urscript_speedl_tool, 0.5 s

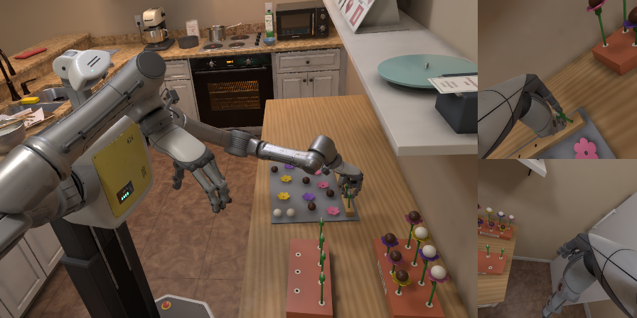R -124 428 577, 0 100 0, 81 0 -59, 104, tips 9 -10 133, 25 112 135, 7 113 135, -11 113 131. L 331 879 1076, 0 100 0, -100 0 8, 3, tips 16 -34 134, 18 -61 135, 7 -47 77, -11 -44 69. Base. Camera 1776, -6 53 85, 99 11 0

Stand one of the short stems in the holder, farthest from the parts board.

speedl(in_tool([0.000, 0.000, 0.000, 0.00, 0.00, 0.00]), a=5) # right
rq_move(0) # right
set_thumb([0.000, 0.000, 0.000]) # right
set_index([0.000, 0.000, 0.000]) # right
set_middle([0.000, 0.000, 0.000]) # right
set_ring([0.000, 0.000, 0.000]) # right
speedl(in_tool([0.000, -0.001, -0.042, 0.00, 0.00, 0.00]), a=5) # left
rq_move(255) # left
set_thumb([0.001, -0.002, 0.000]) # left
set_index([0.000, 0.000, 0.000]) # left
set_middle([0.000, 0.000, -0.009]) # left
set_ring([0.000, -0.002, -0.011]) # left
set_base([0.000, 0.000, 0.000])
